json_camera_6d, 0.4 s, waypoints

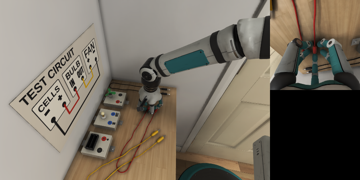R 73 84 716, 5 63 78, -11 -77 63, 34, tips 0 -25 147, 23 -8 146, 15 21 147, -14 20 145, -23 -8 146. Camera 1452, -1 -69 -72
{"arm": {"position": [0.073, 0.084, 0.716], "rotation": [-0.992, 0.118, -0.033, -0.112, -0.768, 0.631], "gripper": 0.034, "thumb": [0.000, -0.025, 0.147], "index": [0.023, -0.008, 0.146], "middle": [0.015, 0.021, 0.147], "ring": [-0.014, 0.020, 0.145], "little": [-0.023, -0.008, 0.146]}}

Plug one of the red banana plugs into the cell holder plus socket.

{"arm": {"position": [0.074, 0.087, 0.719], "rotation": [-0.992, 0.120, -0.033, -0.113, -0.763, 0.636], "gripper": 0.026, "thumb": [0.000, -0.020, 0.145], "index": [0.018, -0.006, 0.144], "middle": [0.011, 0.015, 0.144], "ring": [-0.012, 0.016, 0.144], "little": [-0.018, -0.006, 0.144]}}
